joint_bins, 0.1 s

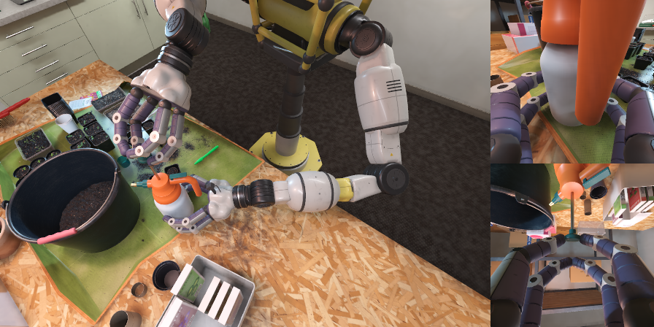R joints 124 -10 -115 67 79 -47 -19, 925 283 398, 78 30 -55, -36 93 -1, 29, tips 30 -26 234, 29 29 234, -29 10 228, -29 -10 228. L joints 32 46 -38 99 -113 19 -103, 919 280 61, 79 -59 -19, -60 -80 0, 100, tips 30 64 234, 29 -61 234, -29 -64 234, -29 66 234. Torso joints 528. Camera 925 783 896, -32 -48 -82, -79 62 -5

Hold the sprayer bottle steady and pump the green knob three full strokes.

126 128 127 129 124 129 132 18 128 128 128 128 128 128 128 128 128 128 128 128 128 128 128 128 129 128 127 107 128 128 128 128 128 128 128 128 128 128 128 128 128
